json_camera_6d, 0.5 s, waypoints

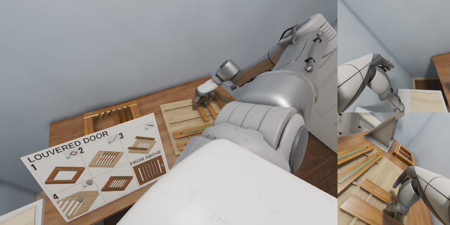R 188 -49 862, -3 65 76, -97 18 -19, 28, tips 14 20 134, 16 81 135, 7 47 80, -11 44 71. L -607 80 77, 0 64 76, 81 45 -38, 104, tips 9 10 133, 25 -112 135, 6 -113 135, -11 -113 131. Base. Head -54 50. Camera 690, 0 -64 -77
{"right": {"position": [0.188, -0.049, 0.862], "rotation": [0.260, 0.741, -0.619, -0.965, 0.179, -0.191], "gripper": 0.028, "thumb": [0.014, 0.020, 0.134], "index": [0.016, 0.081, 0.135], "middle": [0.007, 0.047, 0.080], "ring": [-0.011, 0.044, 0.071]}, "left": {"position": [-0.607, 0.080, 0.077], "rotation": [0.590, -0.618, 0.520, 0.808, 0.451, -0.380], "gripper": 0.104, "thumb": [0.009, 0.010, 0.133], "index": [0.025, -0.112, 0.135], "middle": [0.006, -0.113, 0.135], "ring": [-0.011, -0.113, 0.131]}, "base": [0.000, 0.000, 0.000], "head": [-0.941, 0.870]}

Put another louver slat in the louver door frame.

{"right": {"position": [0.187, -0.026, 0.888], "rotation": [0.260, 0.741, -0.620, -0.965, 0.182, -0.187], "gripper": 0.028, "thumb": [0.014, 0.020, 0.134], "index": [0.016, 0.081, 0.135], "middle": [0.007, 0.047, 0.080], "ring": [-0.011, 0.044, 0.071]}, "left": {"position": [-0.608, 0.080, 0.078], "rotation": [0.589, -0.618, 0.520, 0.808, 0.451, -0.380], "gripper": 0.104, "thumb": [0.009, 0.010, 0.133], "index": [0.025, -0.112, 0.135], "middle": [0.006, -0.113, 0.135], "ring": [-0.011, -0.113, 0.131]}, "base": [0.000, 0.000, 0.000], "head": [-0.939, 0.869]}
